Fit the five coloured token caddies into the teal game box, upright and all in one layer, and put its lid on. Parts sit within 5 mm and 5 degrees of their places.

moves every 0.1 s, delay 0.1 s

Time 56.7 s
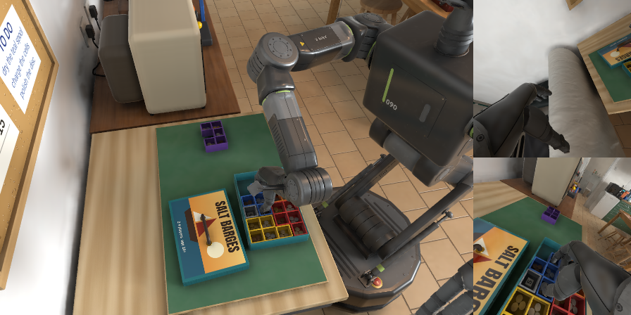C550 R517675369476597498479497598031t515515625i515578625m507543573r490540563l479539557e522603416 L578616289500600500587500550096t515512623i521394624m504394625r487393622l472396602e665607286

R493468516500498498500r500500502l500500502e503457512
R484469530500495497500t500499500e494460530
R476480546501493495500r500500501e483475547 L500499502
R470490556501491494500e479486558
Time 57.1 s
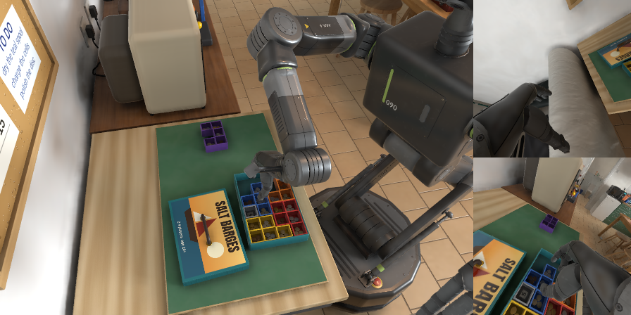C550 R512664378479598497474497596033t515513625i515580625m507543574r490540566l479539559e519589428 L578616288500600500587500550096t515512623i521394624m504394625r487393622l472396602e665607287

R468497559502490493500e481492562
R468497559502489493500e486494562
R470499559502489493500e491496562
R470499558502489493500
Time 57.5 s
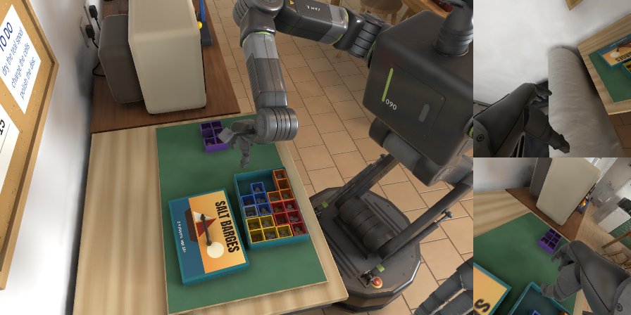C550 R499662401489599497460499591034t515513625i515580625m507543574r490540566l479539559e513586454 L578616289500600500587500550096t515512623i521394624m504394625r487393622l472396602e666607287

R469501558503490494500
R471506553503492495500
R476513546502493496500
R484517531501495497500
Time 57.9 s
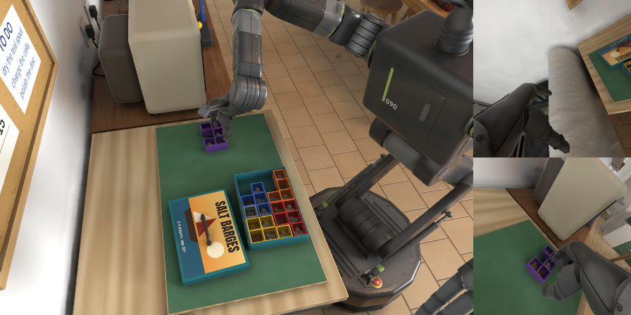C550 R489664422497600499449500586034t515513625i515580625m507543574r490540566l479539559e513587472 L578616289500600500587500550096t515512623i521394624m504394625r487393622l472396602e666607287

R492517516
R498511505
R500504501
R501500501
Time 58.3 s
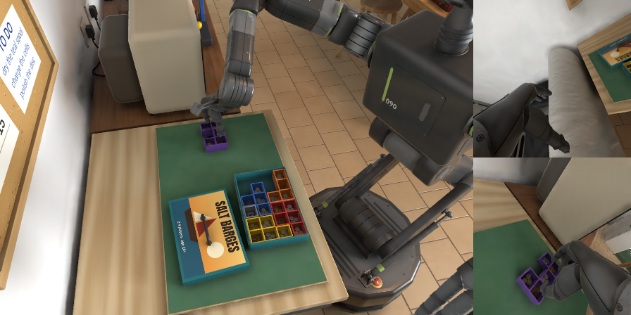C550 R484670430500600500445500583034t515513625i515580625m507543574r490540566l479539559e513591479 L578616289500600500587500550096t515512623i521394624m504394625r487393622l472396602e666607287

hold
hold
R500502501
R500506500
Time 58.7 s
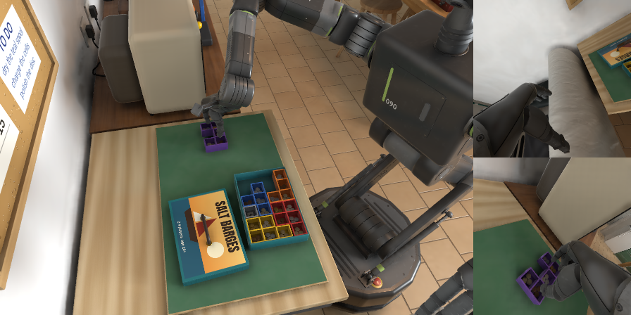C550 R484670430500600500445500583034t515513625i515580625m507543574r490540566l479539559e513592480 L578616289500600500587500550096t515512623i521394624m504394625r487393622l472396602e666607287

R500510500
R500513501
R501512501
R501508501t500503500i500497500
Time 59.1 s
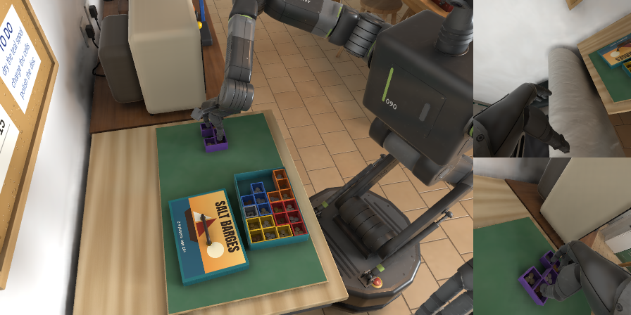C550 R484674430500600500445500583034t515513625i515580625m507543574r490540566l479539559e512594478 L578616289500600500587500550096t515512623i521394624m504394625r487393622l472396602e666607287

R501504501500503500500t500509500i500492500
R501501501500505500500t500512500i500488500
R500499500500504500500t500501500i500498500
Rt501503499i501496499m500500499r500500499l500500499
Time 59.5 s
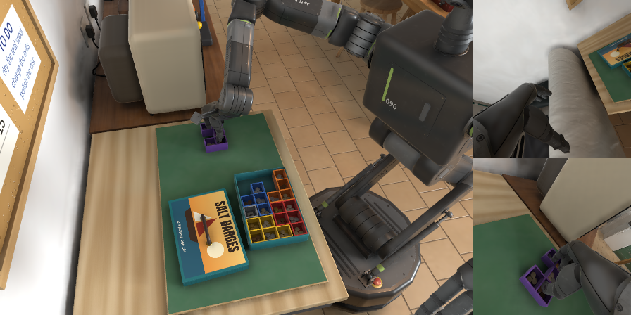C550 R484677430500600500449500586023t515520625i515574626m507543574r490540566l479539559e511595477 L578616289500600500587500550096t515512623i521394624m504394625r487393622l472396602e666607287

Rt501505499i501494499m500500497r500500497l501500497
Rt501508499i501492499
Rt500508499m500500497r500500497l501501497
Ri500492499m500500497r500500497
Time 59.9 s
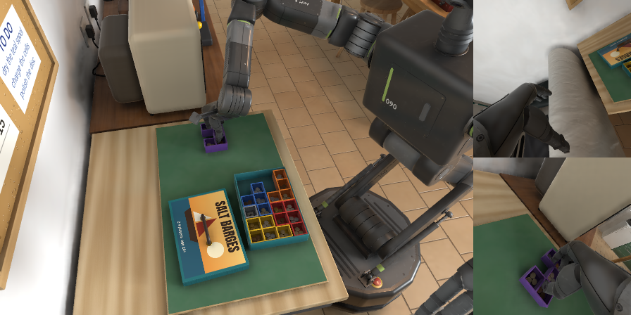C550 R484677430500600500449500586023t515520624i515573625m507543571r490540563l479539557e511595477 L578616289500600500587500550096t515512623i521394624m504394625r487393622l472396602e666607287

Rt500509499m500500497r500500497l500500498
R501495501t500505499i500496499m500500497r500500497l500501498
R501489501m500501498r500501498
R501478501500499500500i501495499l500501500
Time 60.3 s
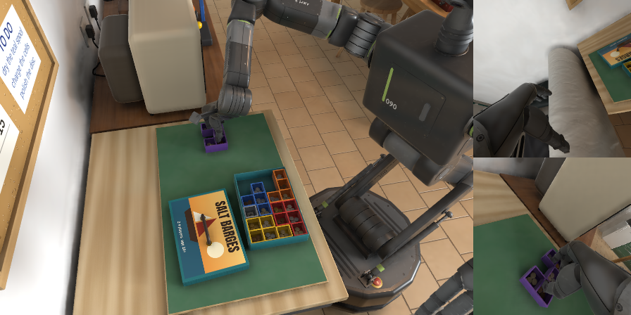C550 R484676430500600500449500586023t515520624i515573625m507543567r490540560l479540554e511594477 L578616289500600500587500550096t515512623i521394624m504394625r487393622l472396602e666607287

R502465499500496500500m500500501r499501501
R507462490500489500500
R516470477500480500500t500506499i500494499
R521483468500473500500t500507499i500493499m500500499r500500499
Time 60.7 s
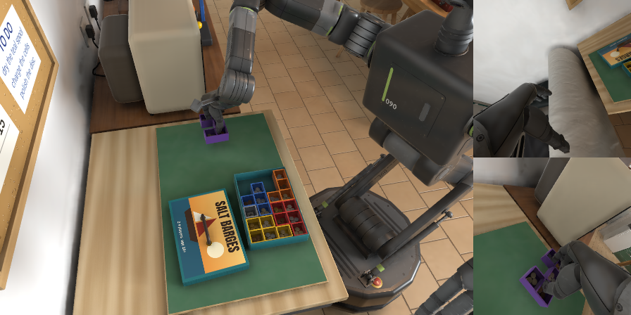C550 R485665428500600500443500582023t515520624i515573625m507544568r490541560l479541554e513590479 L578616289500600500587500550096t515512623i521394624m504394625r487393622l472396602e666607287

R522492466500470500500i501492499m500501498l500500499
R521497468500470500500t501508499i502491499m500500497r500501498l500500498
R520499470500470499500t501509499m500500497r500501498l500501498
R520499471500469499500m500501498r500501498e501495491
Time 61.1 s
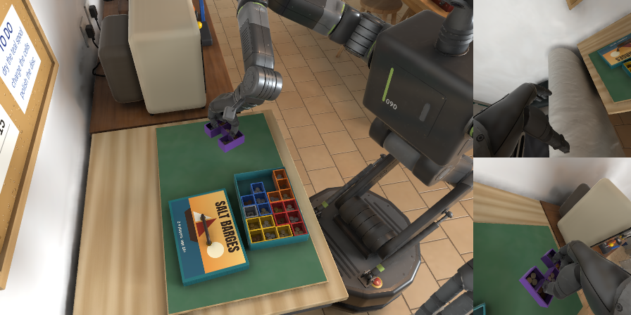C550 R494660415500600501416499554023t515520624i515573625m507544566r490542559l478541553e514586475 L578616289500600500587500550096t515512623i521394624m504394625r487393622l472396602e665607287

R519499471500468500500m500501498r500501498l500501499e501495493
R519499471499468500500e501497494
R520499471499469500500
R520500470500469500500
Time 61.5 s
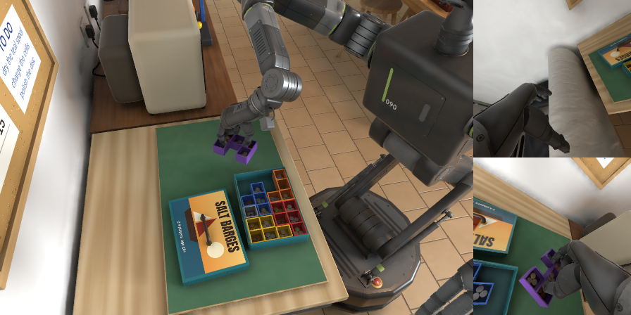C550 R502661402500600501401500512023t515521624i516573626m507545563r490543557l478542551e514584472 L578616289500600500587500550096t515512623i521394624m504394625r487393622l472396602e665608287

R521501469500470500500
R521504468500472499500
R520508470499475499500
R516512477499481500500
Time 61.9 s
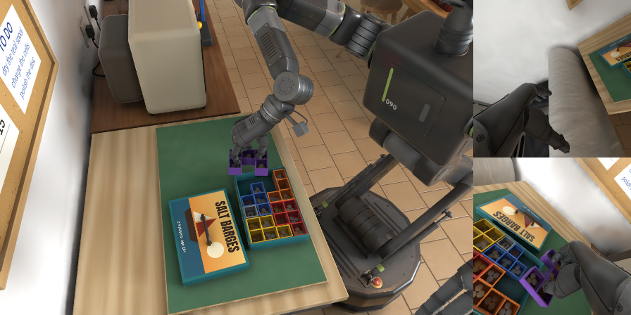C550 R510661389500600502405500469023t515521624i516573626m507545563r490543556l478542551e513585467 L578616289500600500587500550096t515512623i521394624m504394625r487393622l472396602e665608287

R509513488499489500500
R504510496
R501504501499499500500
R500500501
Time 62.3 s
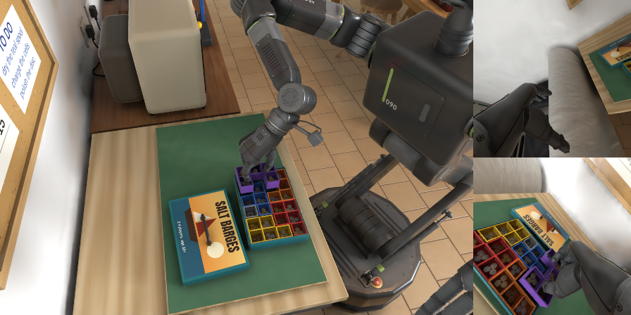C550 R515667382500600501412500452023t515521624i516573626m507545563r490543556l478542551e512588463 L578616289500600500587500550096t515512623i521394624m504394625r487393622l472396602e665608286

hold
hold
R500500502e502495498
R500500502501501501500e501495497
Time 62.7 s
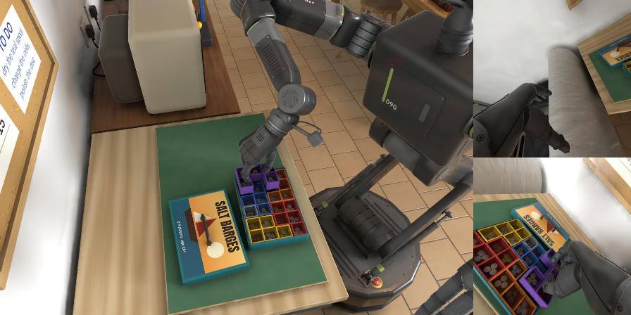C550 R514667382499600501412500452023t515521624i516573626m507545563r490543556l478542551e512588463 L578616289500600500587500550096t515512623i521394624m504394625r487393622l472396602e665608287

R501500502501502501500
R501500502
R500502502
R500503502
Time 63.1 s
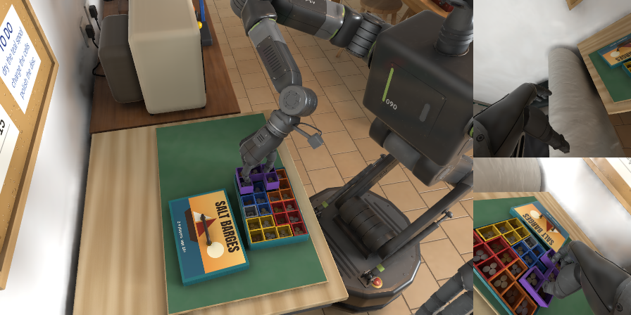C550 R515668382499600502412500453023t515521624i516573626m507545563r490543556l478542551e512588462 L578616289500600500587500550096t515512623i521394624m504394625r487393622l472396602e665607287

R500504501
R501504501
R501505501
R500505501
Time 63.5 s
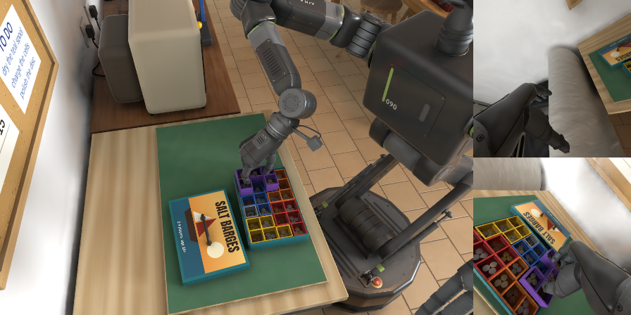C550 R515670382499600502412500453023t515521624i516573626m507545563r490543556l478542551e511589461 L578616289500600500587500550096t515512623i521394624m504394625r487393622l472396602e665607287

R500504501
R500504501
R501504501t502509498i500491498r500500499
R500505501
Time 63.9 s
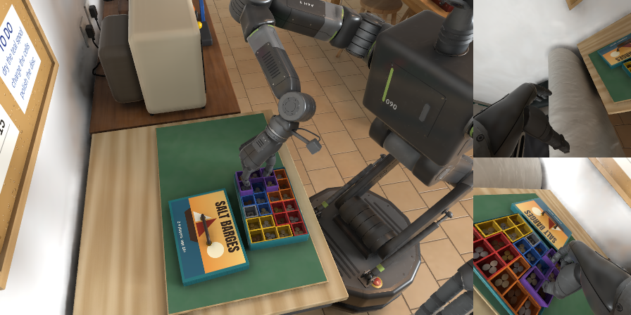C550 R515672382499600502412500453023t515521624i516573625m507545563r490543556l478542551e511591461 L578616289500600500587500550096t515512623i521394624m504394625r487393622l472396602e665607287

R500504501
R500505502
R500504501
R500505501
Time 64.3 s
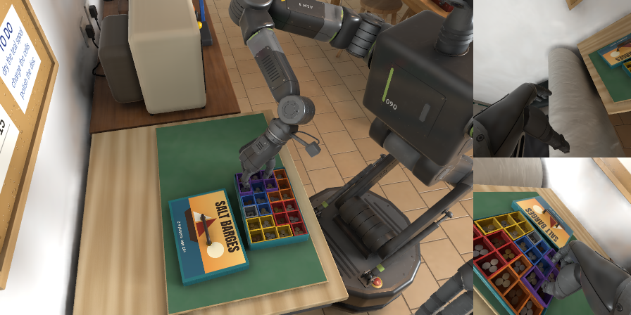C550 R514675382499600502412500453023t516520624i515572625m507545563r490543556l478542551e511592460 L578616289500600500587500550096t515512623i521394624m504394625r487393622l472396602e665607287

R501504501
hold
hold
R500498501500498500500t500508499i501493499
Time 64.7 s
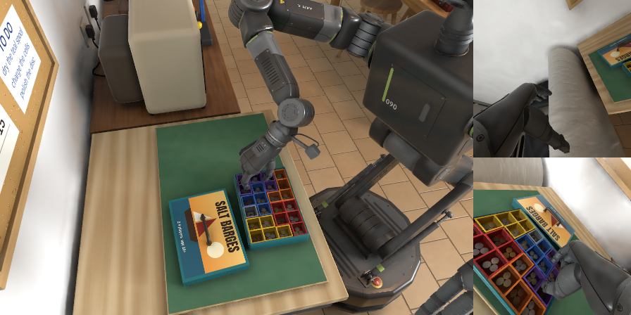C550 R515676382499600502412500453023t516520624i515572625m507545563r490543556l478542551e510593460 L578616289500600500587500550096t515512623i521394624m504394625r487393622l472396602e665607287

R500498501500497500500t500504500i500497500
Rt500499500i500501500
Rt500499500
Rt500498500i500501500
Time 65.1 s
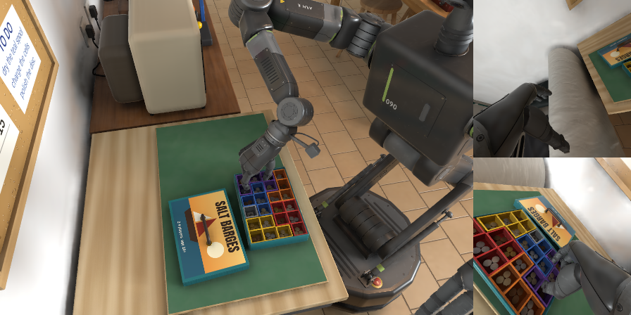C550 R515676382499600502413500451026t515519624i515574625m507545563r490543556l478542551e510593460 L578616289500600500587500550096t515512623i521394624m504394625r487393622l472396602e665607287

Rt500498500i500502500
Rt500496500i500504500
Rt500495500i500506500m500499505r500498504l501498503
Rm500499506r500499504l500499503
Rm500500506r500498507l500499504
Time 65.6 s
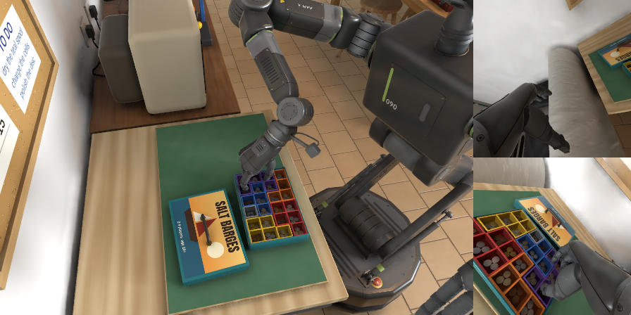C550 R515676382499600502413500451033t515514624i515580625m507544567r490541559l478541554e510593460 L578616289500600500587500550096t515512623i521394624m504394625r487393622l472396602e665607287

R500496501t500496500i500503500m500500506
R500489501t500491500i500509500m500500505r500500503
R497478498500500499500t500487500i500514500r500500502l500500502
R492467493501502498500t500484500i500516500r500500502
